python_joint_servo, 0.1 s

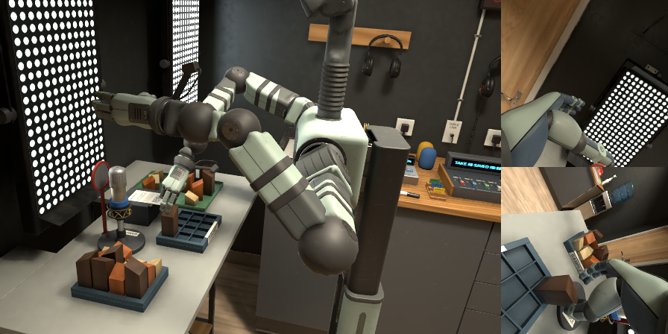R joints 111 26 59 112 26 6 -94, 477 7 125, 30 -3 -95, 14 99 1, 46, tips 13 10 104, 20 68 106, 5 68 105, -8 34 52. L joints 144 93 80 117 42 -9 11, 472 310 514, 45 -89 -9, -90 -44 -4, 81, tips 13 10 103, 18 -89 104, 3 -89 105, -11 -90 102. Torso joints 825. Base. Camera 174 1060 710, 6 -92 -38, -99 -10 7
right.servo_j([1.945, 0.457, 1.032, 1.947, 0.449, 0.107, -1.640])
right.gripper.move(0.046)
right.move_thumb(0.013, 0.010, 0.104)
right.move_index(0.020, 0.068, 0.106)
right.move_middle(0.005, 0.068, 0.105)
right.move_ring(-0.008, 0.034, 0.052)
left.servo_j([2.516, 1.621, 1.403, 2.040, 0.738, -0.155, 0.196])
left.gripper.move(0.081)
left.move_thumb(0.013, 0.010, 0.103)
left.move_index(0.018, -0.089, 0.104)
left.move_middle(0.003, -0.089, 0.105)
left.move_ring(-0.011, -0.090, 0.102)
torso.move(0.825)
base.move(0.000, 0.000, 0.000)

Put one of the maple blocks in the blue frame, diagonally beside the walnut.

right.servo_j([2.028, 0.527, 1.067, 1.987, 0.496, 0.084, -1.587])
right.gripper.move(0.050)
right.move_thumb(0.012, 0.008, 0.104)
right.move_index(0.020, 0.071, 0.106)
right.move_middle(0.005, 0.070, 0.105)
right.move_ring(-0.008, 0.033, 0.055)
left.servo_j([2.516, 1.620, 1.403, 2.042, 0.739, -0.153, 0.198])
